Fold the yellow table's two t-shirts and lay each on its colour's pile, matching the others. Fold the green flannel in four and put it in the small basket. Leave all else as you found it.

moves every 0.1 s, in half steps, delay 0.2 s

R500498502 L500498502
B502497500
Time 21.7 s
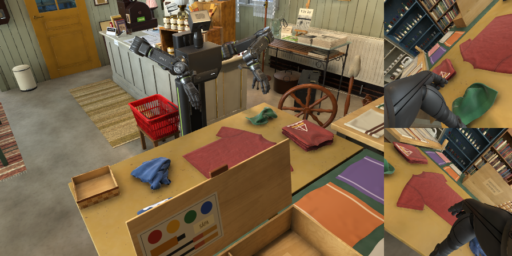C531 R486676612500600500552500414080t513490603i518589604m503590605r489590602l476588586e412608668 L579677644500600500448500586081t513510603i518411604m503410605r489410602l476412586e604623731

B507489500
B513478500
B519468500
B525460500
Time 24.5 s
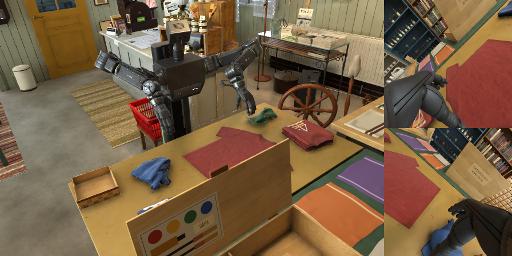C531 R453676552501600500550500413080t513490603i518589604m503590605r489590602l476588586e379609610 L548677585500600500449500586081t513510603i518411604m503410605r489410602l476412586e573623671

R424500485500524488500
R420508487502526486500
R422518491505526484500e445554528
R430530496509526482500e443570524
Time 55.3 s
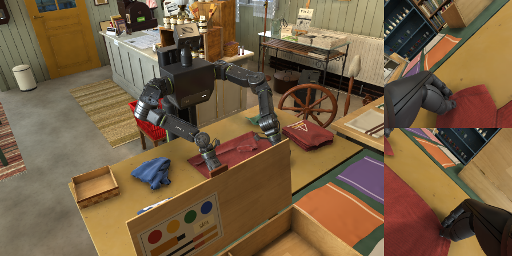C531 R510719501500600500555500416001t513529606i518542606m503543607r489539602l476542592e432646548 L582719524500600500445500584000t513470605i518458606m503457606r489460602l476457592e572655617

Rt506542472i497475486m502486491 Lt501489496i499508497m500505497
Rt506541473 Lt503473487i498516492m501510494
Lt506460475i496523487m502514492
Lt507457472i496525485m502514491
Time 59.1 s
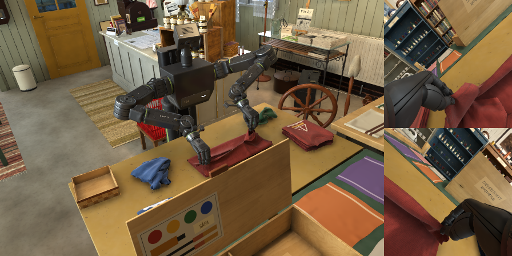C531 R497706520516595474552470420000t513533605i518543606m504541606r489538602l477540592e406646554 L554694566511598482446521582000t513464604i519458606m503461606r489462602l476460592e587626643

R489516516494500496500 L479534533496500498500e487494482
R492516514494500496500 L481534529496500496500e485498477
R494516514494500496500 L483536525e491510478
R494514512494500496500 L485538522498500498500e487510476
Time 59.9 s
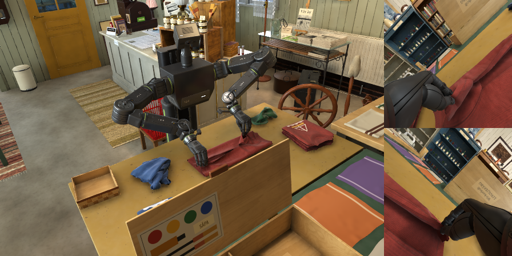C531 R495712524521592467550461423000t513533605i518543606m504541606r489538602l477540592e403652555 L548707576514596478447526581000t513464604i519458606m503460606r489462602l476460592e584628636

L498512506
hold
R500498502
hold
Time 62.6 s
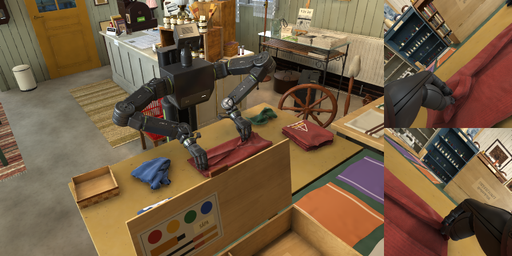C531 R495715523523591465550459424000t513534604i518546606m503544605r489544602l475545593e403655554 L548714575515596477447528580000t513462603i519455606m504458606r488456602l475454593e583633632

Rt500493500i499506499m500507500r501506500l501506499 L500498502t500508500i499494500m500495499r501495499l501495499
Rt500499500i500501500m500503500
Ri500499500
hold
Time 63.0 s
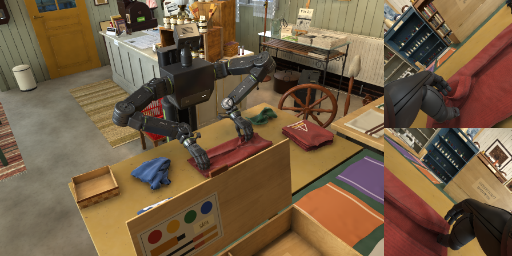C531 R495715523523591465550459424033t513516604i517562605m503561605r489558602l476562592e403655554 L548714575515596477447528580037t512485604i518436605m503437605r489438602l476436592e583633632

hold
R500496502
L502498502
R500494502 L502496502
L500496502
R500494502
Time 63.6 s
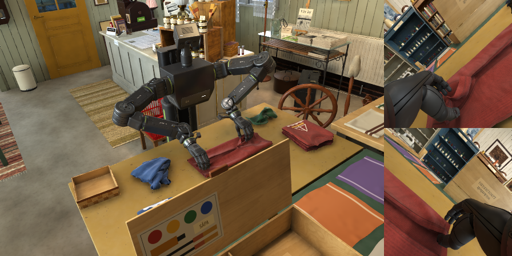C531 R495715523523591465550459424031t513517604i517561605m503561605r490561602l477564591e403655554 L548714575515596477447528580036t513485605i518437606m503437605r490437602l476435591e583633632

L500496502
R500496502
R502496502
L500498502
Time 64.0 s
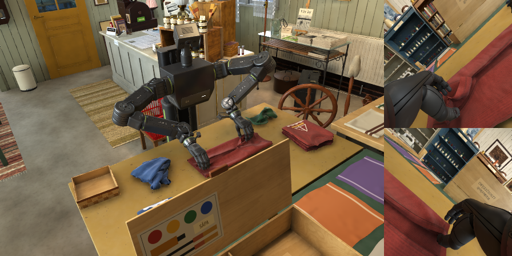C531 R495714523523591465550459424031t513517604i517561605m503561605r490561602l477564591e403654554 L548713575515596477447528580036t513485605i518437606m503437605r490437602l476435591e583633632

R500496502
hold
hold
hold
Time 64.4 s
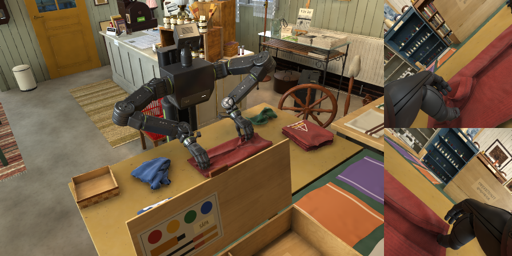C531 R495714523523591465550459424031t513517604i517561605m503561605r490561602l477564591e403654554 L548713575515596477447528580036t513485605i518437606m503437605r490437602l476435591e583632633

R502496502506500504500 L502496498504500502500
R502494502512500508500 L502494494508500506500
R502492500516500511500 L502492490512500508500e498482506
R502492502516500511500 L502492490514500508500
R502492502518500511500 L502492488514500508500
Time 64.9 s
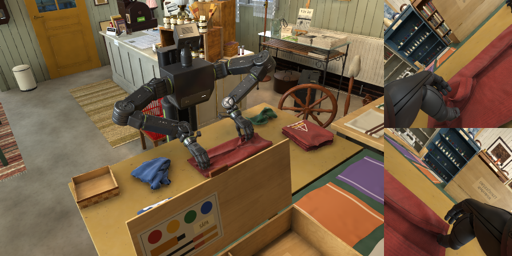C531 R495714523521593468551462423031t513517604i517561605m503561605r490561602l477564591e403653554 L548713574514597479447525581036t513485605i518437606m503437605r490437602l476435591e583632633

R502492500518500513500 L502494490514500510500
R502494500520500513500 L504494490514500510500
R504494500520500515500e520466495 L504494490516500511500
R504496500522500515500 L502496490516500511500
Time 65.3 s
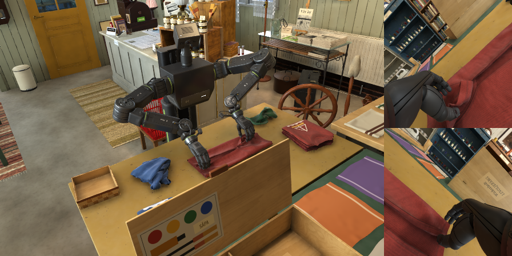C531 R495713523514597478553474419031t513517604i517561605m503561605r490561602l477564591e405649554 L549712572508599487446515583036t513485605i518437606m503437605r490437602l476435591e583629634

R504496500522500515500 L500496492518500513500e502504502
R502496502523500517500 L498498492518500513500e508512502
R502498502523500517500 L498498494518500513500e508516500
R504502504525500517500 L496504496520500515500
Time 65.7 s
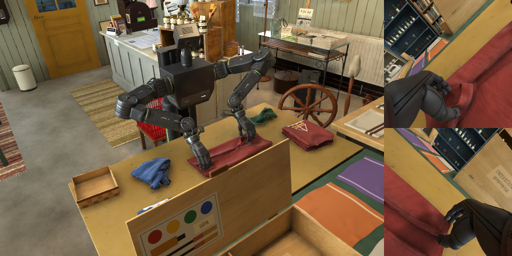C531 R495713523506599491554490417031t513517604i517561605m503561605r490561602l477564591e409644553 L549711571502600498445503583036t513485605i518437606m503437605r490437602l476435591e583628635

R504508506525500517500 L496508496522500515500
R502510508527500519500 L494512498522500515500
R498510510525500519500 L494512500520500515500
R493508516522500515500 L492508512516500511500
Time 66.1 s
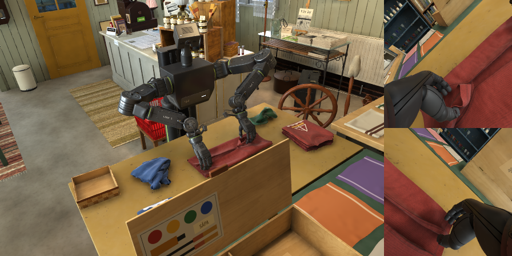C531 R495713524495600507555509417031t513517604i517561605m503561605r490561602l477564591e414641552 L548712570493599510445488583036t513485605i518437606m503437605r490437602l476435591e584630635

R489504524514500508500 L487504526512500508500
R483500531508500504500 L476500545
R477498537504500504500 L468500563504500502500e506490514
R475498541504500502500 L464500573504500502500e504486514
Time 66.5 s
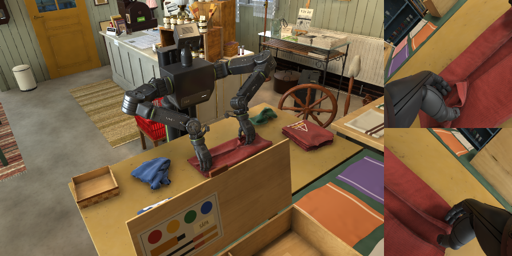C531 R495715526487597520553524419031t513517604i517561605m503561605r490561602l477564591e418640551 L547714571487597520447476581036t513485605i518437606m503437605r490437602l476435591e584632634

R477498541504500502500e472514505 L464500571
R479500537504498502500 L472500555504502502500
R481498531502496502500 L481498537504504502500
R483492525500490500500 L487492520500508500500
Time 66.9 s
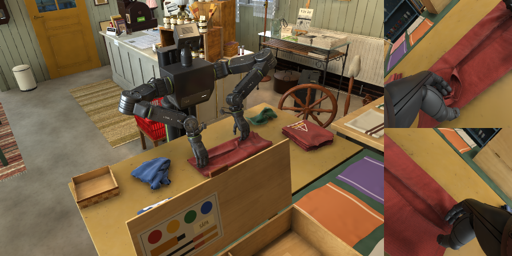C531 R490715534485596523553528420031t513517604i517561605m503561605r490561602l477564591e413640552 L540714583485596523447473580036t513485605i518437606m503437605r490437602l476435591e585630637

R485482522496484498500 L492484508496514498500
R485472518494480496500 L492472502494518498500
R484462513494480494500 L490464500492520498500
R484454509494480494500 L488458498492520496500
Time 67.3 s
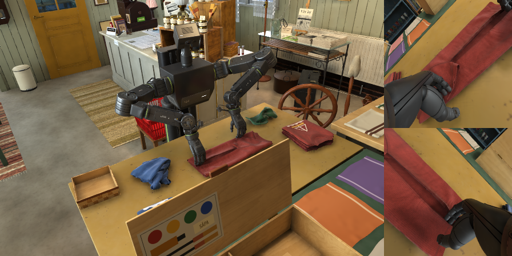C531 R487714538483596522557528423031t513517604i517561605m503561605r490561602l477564591e408642553 L538713587486596524451472583036t513485605i518437606m503437605r490437602l476435591e585628638

R486450508494480496500 L488454496492518496500
R486448506494480496500 L486452496494518496500
R486452504496482496500 L488454496494516498500
R490466504 L492468498e494480508
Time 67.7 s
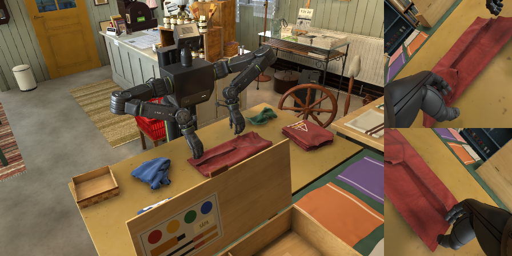C531 R484706540484597516567522429031t513517604i517561605m503561605r490561602l477564591e402641557 L536706587491597521461477589036t513485605i518437606m503437605r490437602l476435591e585625641

hold
hold
hold
R502498494500494500500t500497500i500503500m500504500r500504500l500503500 L492500496498508500500t500502500i500498500m500498500r500497500l501498500
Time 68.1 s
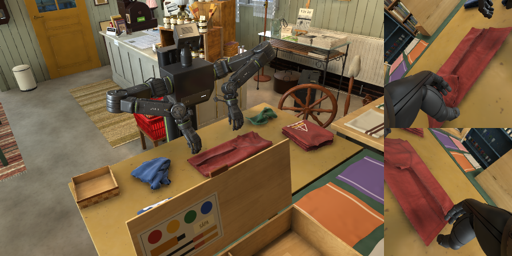C531 R482700540485598513573520435031t513517604i517561605m503561605r490561602l477564591e397640559 L534700586493598519467480592036t513485605i518437606m503437605r490437602l476435591e584621642

R502498488498486498500t500493500i500507500m500507500r500507500l500507500 L482498489498514500500t500504500i500495500m500495500r500495500l501496500
R505498482498482496500 L477498483496520500500t500504500
R505500480498480496500 L475498481496520500500l500497500
R505498480498480496500 L475500479496522502500
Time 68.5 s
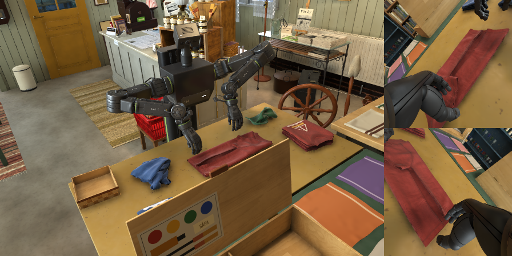C531 R483700539485598513575520437038t513514604i517565605m503565605r490565602l477567592e397641559 L533700585494598518471481594040t513487605i518435606m503435605r490434602l477433592e584621641

R505498482498480496500e504498498 L473500479496522502500
R505498482498478496500 L471500477496524502500
R507498480498476496500 L467498475496524500500
R507500480498474496500 L465500473494526500500
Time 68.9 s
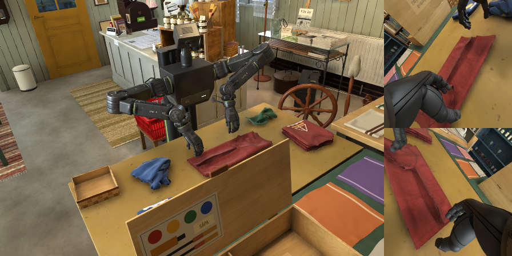C531 R483700535486598510583517447045t513511604i517568605m503568605r490568602l477570591e397641559 L528700581496598517483482597045t513489605i518432606m503432605r490432602l477430592e582622638

R507500478498474496500 L461500471494528500500
R507498478498472496500 L459498469494530502500
R509498480498472494500 L457498467494530502500e479508471
R509498480498470494500 L455500466494532502500e475508469
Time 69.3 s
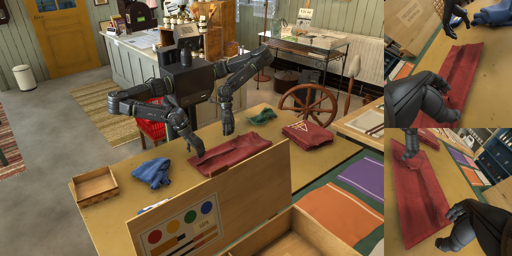C531 R484700531487599507591515461045t513510604i517568605m503568605r490568602l477570591e398642558 L522700575499599515499485599045t513489605i518432606m503432605r490432602l477430592e579624633

R509498480498470494500 L451500464494532502500
R509498482498470496500 L449500460494532502500
R509500482498468496500 L449500460494532502500
R509500484498468496500 L449500460494534502500
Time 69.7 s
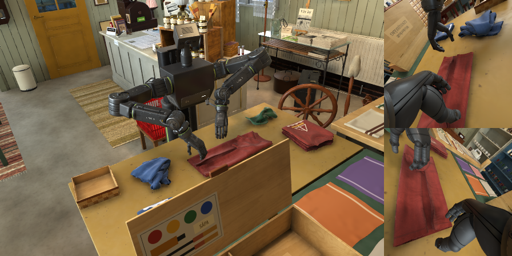C531 R486700527489599504596512475045t513510604i517568605m503568605r490568602l477570591e400643557 L515700569500599512516488598045t513489605i518432606m503432605r490432602l477430592e575625628

R508500486498468494500 L447500460492534502500
R508500488498470494500 L447498460492532502500e465520465
R506500488498470494500 L449500460494530502500e463522465
R506500490498472496500 L451500460494530502500e465524467
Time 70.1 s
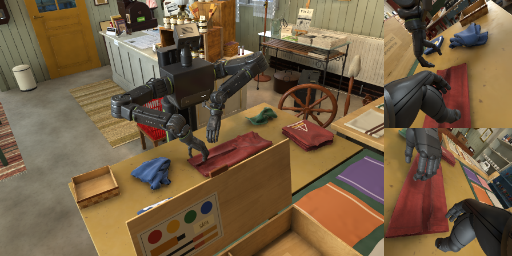C531 R487700523491600502599509495045t513510604i517568605m503568605r490568602l477570591e403645555 L506700562502600509536491593045t513489605i518432606m503432605r490432602l477430592e570629621

R506502490500472496500 L451502462494530502500
R506506492500472496500 L453508464494528502500
R506514494500474496500 L453514464496526504500
R508522496500476496500e526514489 L455522464496524504500
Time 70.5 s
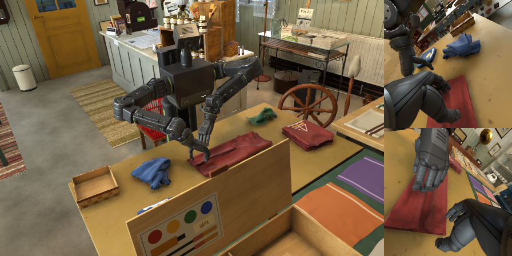C531 R489701520494600499599506515045t513510604i517568605m503568605r490568602l477570591e406647554 L495701553503600505556494583045t513489605i518432606m503432605r490432602l477430592e563633615

R508528496500476496500e528512489 L457528467496524504500
R506532498500478496500 L457532469496522504500e465574471
R506532498500478496500 L459532469496520502500e465582475
R506532500502480496500 L461534471496520502500e463586477
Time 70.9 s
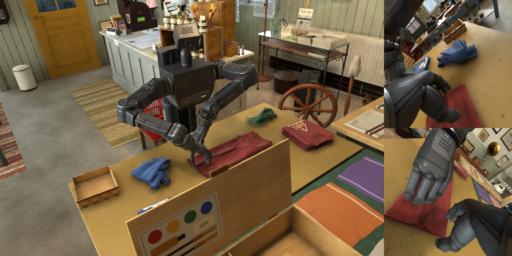C531 R490704519497600499595503531045t513510604i517568605m503568605r490568602l477570591e410650552 L487704546502600503568497573045t513489605i518432606m503432605r490432602l477430592e557642610

R506530500502482498500 L463530473496518502500e460578485
R504520502500488498500 L475522483496512502500
L488510494498506502500
R502502504
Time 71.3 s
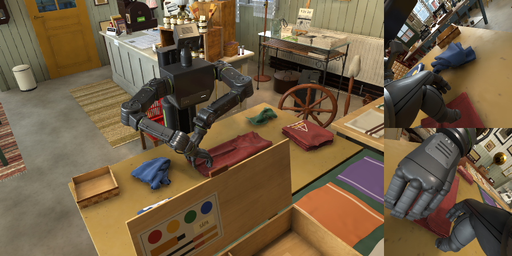C531 R491711518500600500590500543045t513510604i517568605m503568605r490568602l477570591e414653550 L479710540501600501577499564045t513489605i518432606m503432605r490432602l477430592e550656606

hold
hold
R500502502 L502502502
R500508502 L502508502e500516502
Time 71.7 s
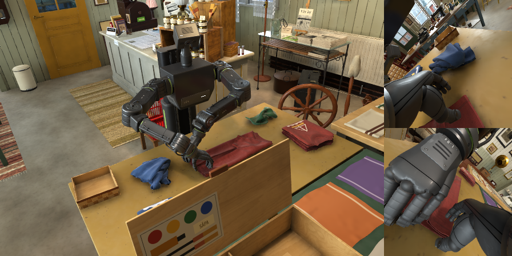C531 R491712518500600500589500545045t513510604i517568605m503568605r490568602l477570591e415654550 L478712539500600500579500561045t513489605i518432606m503432605r490432602l477430592e549659605

R500512502 L502512502e496526500
R500514502 L500516502e494528500
R500516502 L500518502e496528502
R500520502 L500520504e496528502
